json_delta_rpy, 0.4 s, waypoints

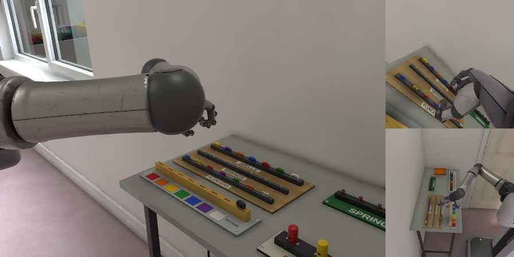R 523 -85 907, 10 0 -100, 99 -3 10, 24, tips 13 13 91, 13 63 91, 6 37 63, -8 34 56. Base. Camera 8 -771 1265, 54 75 -38, 80 -60 -5

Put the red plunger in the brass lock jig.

{"arm": {"position": {"x": 7.0, "y": -1.5, "z": -18.6}, "grip": 0.09, "thumb": {"thumb_x": 1.0, "thumb_y": 10.9, "thumb_z": -0.4}, "index": {"index_x": 1.0, "index_y": -12.6, "index_z": 0.4}, "middle": {"middle_x": -0.2, "middle_y": -0.1, "middle_z": 0.4}, "ring": {"ring_x": 0.2, "ring_y": 0.0, "ring_z": -0.2}}, "base": {"forward": -0.1, "left": -0.1, "turn_left": 0.0}}
